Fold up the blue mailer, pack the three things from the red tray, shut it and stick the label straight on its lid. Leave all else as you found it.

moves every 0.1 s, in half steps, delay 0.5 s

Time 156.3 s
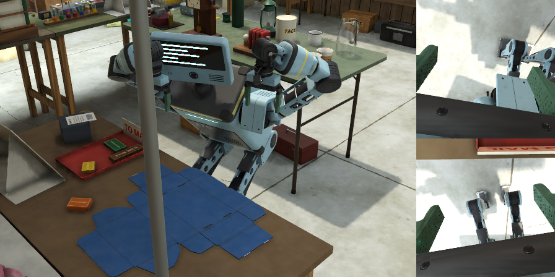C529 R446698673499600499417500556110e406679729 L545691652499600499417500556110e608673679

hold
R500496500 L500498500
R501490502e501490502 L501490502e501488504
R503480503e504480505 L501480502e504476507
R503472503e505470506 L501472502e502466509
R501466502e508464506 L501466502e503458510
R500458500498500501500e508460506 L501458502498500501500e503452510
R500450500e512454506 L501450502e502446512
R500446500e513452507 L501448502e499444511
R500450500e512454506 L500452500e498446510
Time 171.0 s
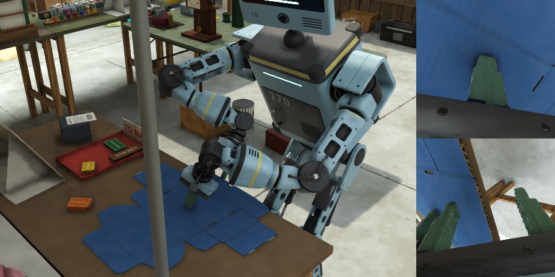C529 R502740616453571447553571547068e462670669 L481738569464593510421464549000e575709561

L502490506500506497500
L502474512500516497500
L497474518499532498500
R497502497501502502497 L495488525499544498500
R484508487509510508500 L496506521499538498500
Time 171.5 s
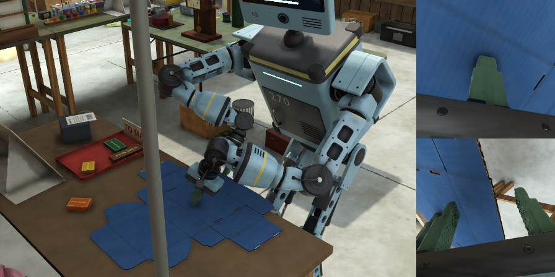C529 R502740616452571447553571547068e462670669 L484739572464593510421464549000e576710562

R473508476514516511464 L499520514500522500500
R477490478509512508500 L499530506500510500500
R486470486500500500461 L498534501
R488456489486482489500 L501524502
R486456489478470479476
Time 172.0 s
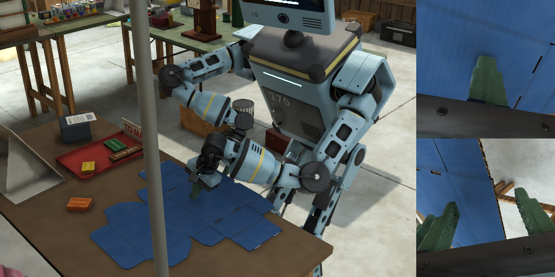C529 R502740615452570448553571546066e463670669 L483734576468593516433466566000e573707561

R492476496488478482500
R505498506503492485500
R503498500518498472500e492458522
R497496497533500458500
R495496497539500450500
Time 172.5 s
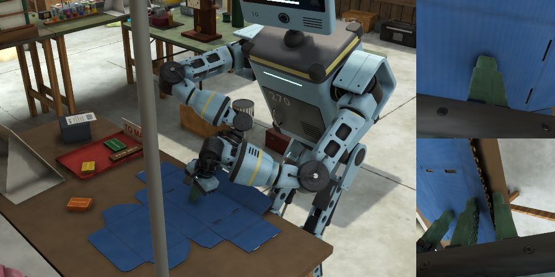C529 R497735610449570450553571547014e462665669 L483739577469593519441465573000e573707562

R493498495539502450500e493484529
R493500495539502450500e493528523
R493502495541504446500e496550511
R495504497533504455500e500542497
R501506502517502473500
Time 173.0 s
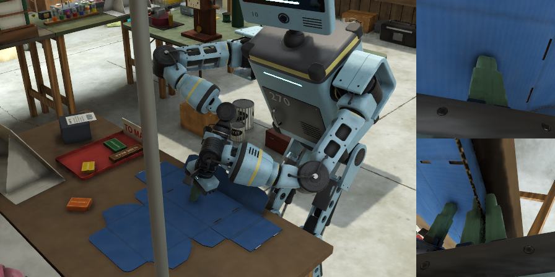C529 R495731609469582452561556556003e457654680 L483739578469593520441465573000e573708562

hold
hold
R503502503502502496500 L525480480500494497500
R500500500502500499500 L551442461502488496500
R497500500500500500500 L577430452503484497500
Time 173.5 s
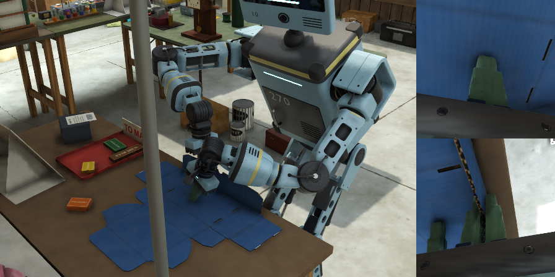C529 R492730606508599486574503567003e457657682 L483739578470593520441465572000e573708562

L595440456505484496500e566500451
L605452455508484494500e580486437
L610456457509484492500e595466423
L611458466512484493500e602462429
L614464479516486495500e609468444
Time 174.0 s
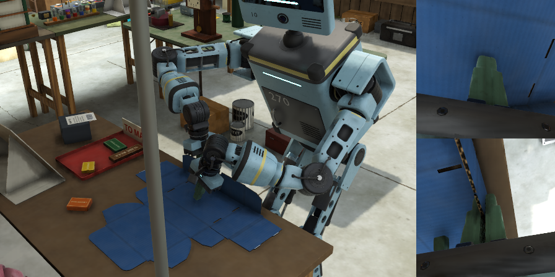C529 R492730606508599487574503567003e457657682 L488733574470593520437465570000e576708558

L610482496520494499500e614486469
L599504507521502504500
L566538511515504503500
L533568509510502502500
L503580500
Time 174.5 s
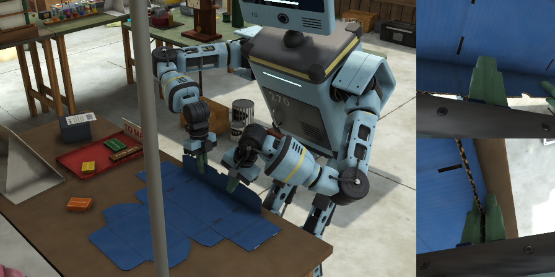C529 R492730606508599486574504568003e457657682 L516719563471593522426464557000e599703541

L483576488
L456550474
L435522465
L424506479
L421502505
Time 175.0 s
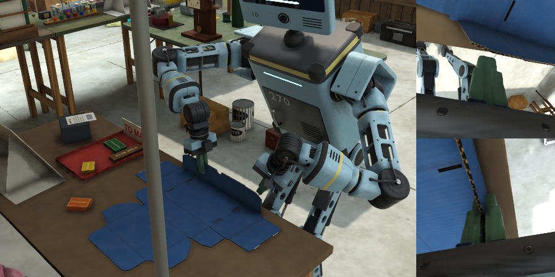C529 R492729606508599486574504568003e457657682 L537724564468588534427454551000e625704539

L431500536
L448498560
L476498571
L498498567
L504500540
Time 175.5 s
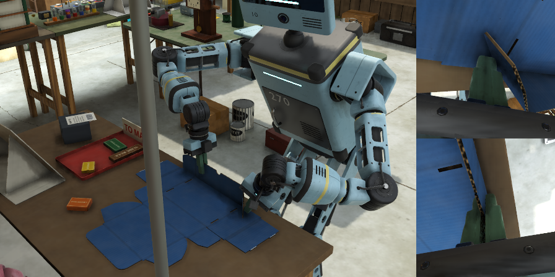C529 R491730606507599486575504566003e457657682 L522736559469588535427454550000e611708543

hold
L501502502
hold
L501500494
L495496465
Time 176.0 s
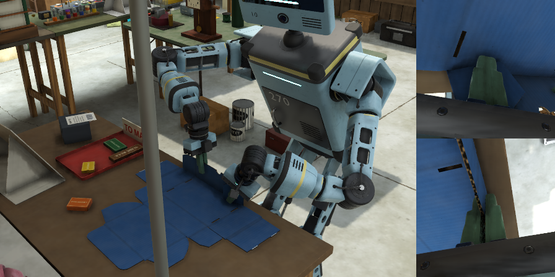C529 R492730606508599486574503567003e457657682 L513735573469588535427454550000e603711547

L488490435500502500540
L492480421497502505540
L500468418493502513534
L499458416489506524500
R500498503497500497500 L490452412487506534500
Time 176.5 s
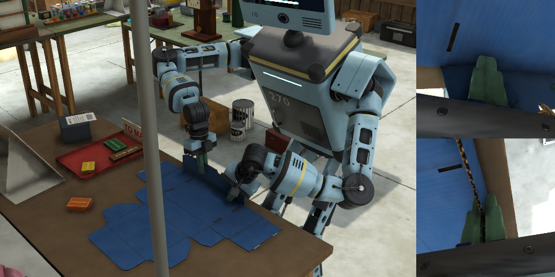C529 R492730606508599486574503568003e457657682 L513735574469588535427454550000e603711548

R500498503495500494500 L482462409489502537500
R498498501494500492500 L477478408494498533500
R498498501494500492500 L471492408500494528500
R497496503492500491500 L469504409505492525500
R497498503494502492500 L469518424506492521500
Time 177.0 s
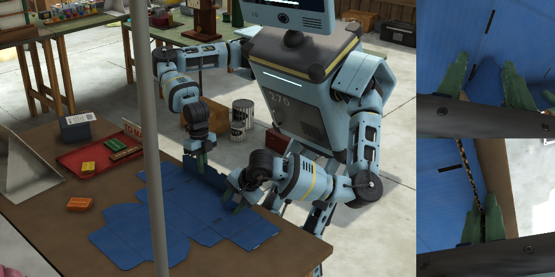C529 R492729606508599486574504568003e457657682 L512727552458585531435448556042e606706542

R498502501494502492500 L470528444505492516500
L472540479
L473544512500498503500
L466530538
L461512544
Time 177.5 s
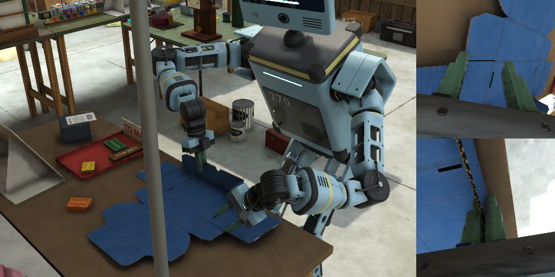C529 R491728607513597481574504567003e456658687 L505724527435571527450433555042e610704540

R501506502503500500500 L468494537
R502508499507500505500 L479486522497500497496
R505506493508500506500 L482480520492502491500
R505506493511498507500 L477478526486504483500
R505504496507498505500 L473478533476504471500e444456489
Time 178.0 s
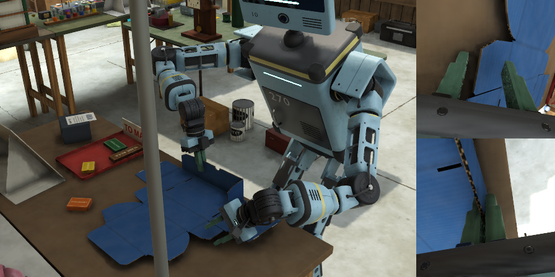C529 R491728606514597479574504567003e455658689 L497732527430566526452429552042e605708544

L468484537466504458500e422444494
L465496536461504455500e405444507
L464506538463504455500e399448525
L464518538468502461500e405456539
L465530536473500467500
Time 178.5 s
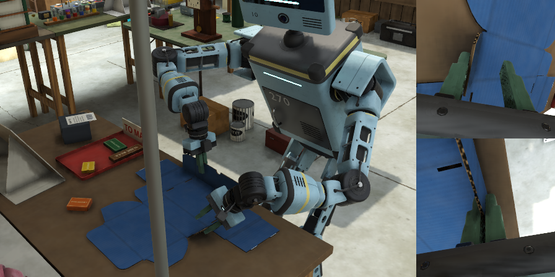C529 R492729606509599485574503567003e456657683 L491728534437575522447439559038e598706544

L473542530479500474500
L481544524484500480500
L492530512490500488500
L498506501
L510478487
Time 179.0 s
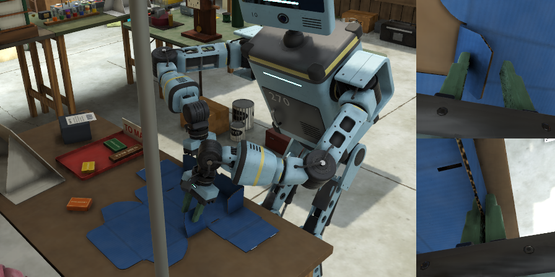C529 R492729606508599485575504567003e456657683 L481730544472596496434484573038e574692548

L521460475501500502486
L531460465
L536474458504500502500
L536488455507500505500
L531496456507500505500
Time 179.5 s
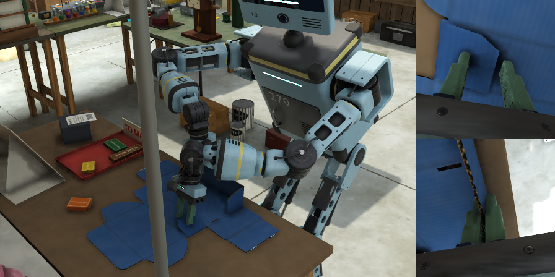C529 R492729606508599485574504567003e456657683 L478736548485598486433501574038e562689557

L520500474
L506500492501500502500
L500500500
hold
hold
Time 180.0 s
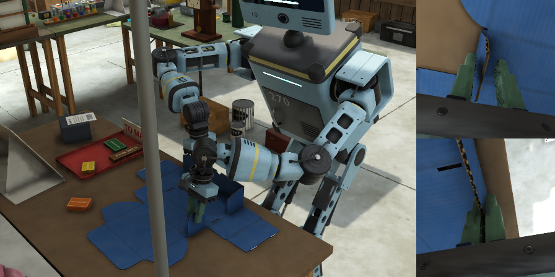C529 R492729606508599485574504567003e456657683 L486729537482598489433496574024e570688549

hold
L493500504496502495491
L485500504492504494476
L488500504493502495500
hold
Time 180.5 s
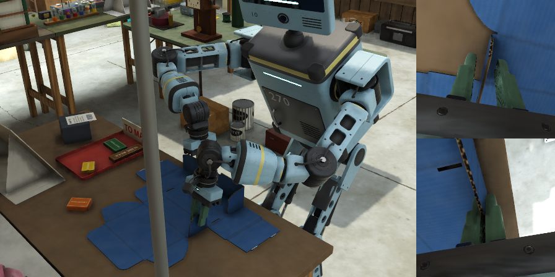C529 R492729606508599485574504567003e456657683 L488728535481598490433495574024e574689547

L500500500
L501498502
L513492513495500504500
L526484525489500509500e536514478
L533484535488498510500
L534490542488496507500
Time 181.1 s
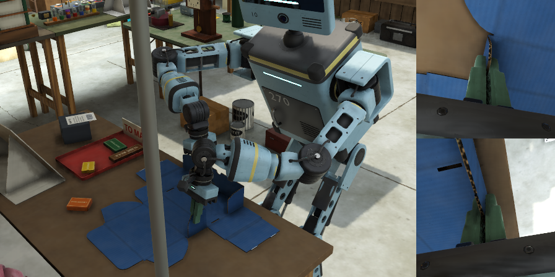C529 R492729606508599485574504567003e456657683 L486728536484598486434500575003e570687548

L529498548485492504500
R492500491499504506500 L527504553485488504500
L526512554486484509500
L526520554489482514500
L525534549495484519500
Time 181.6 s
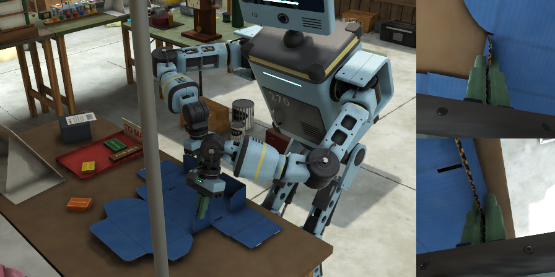C529 R493730607510599487573501569003e456658683 L491725539478594474431504572003e578691544

L521544545499490524500
L518552537499496524500
L513552528498500523500e538536502
L504546517501504514500
hold
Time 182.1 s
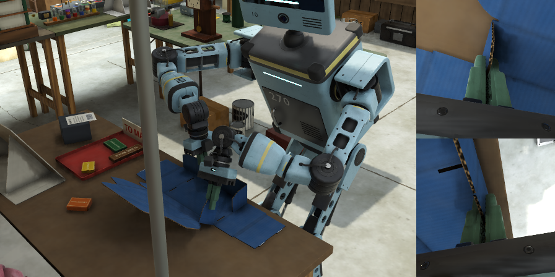C529 R492729607511599488572501569003e456658683 L498725547477584452421512560003e580695546

hold
hold
L503528510512504496500
R498502494501502502527 L507538515515504493500
R496504498 L506536513
